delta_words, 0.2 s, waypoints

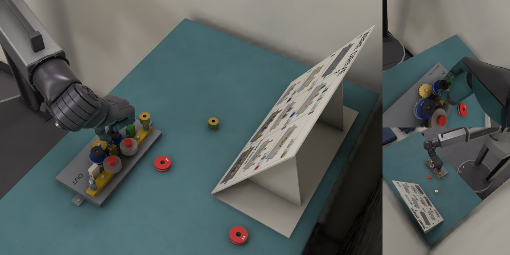R -177 824 665, 1 100 0, 37 0 93, 11, tips 15 27 122, 16 69 123, 6 36 87, -9 31 78, -18 32 70. Base. Camera 890, 1 77 63, 100 -1 0

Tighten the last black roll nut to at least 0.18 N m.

R down 4 tipaway 0 close 11t500508500i500492499m500500500r500500499l500500501 B499500500
